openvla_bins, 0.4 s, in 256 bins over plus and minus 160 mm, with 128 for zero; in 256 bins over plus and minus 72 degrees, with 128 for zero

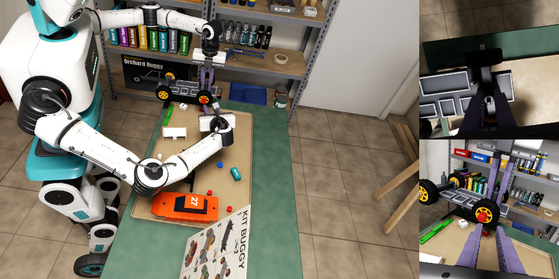R 1 -128 1175, -18 -45 87, 98 -11 14, 26. L -15 -228 1256, -10 69 72, 99 14 0, 17. Base. Camera 901, 9 -69 -72

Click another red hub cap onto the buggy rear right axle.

69 186 93 95 140 80 44 108 127 123 121 170 173 0 128 128 128
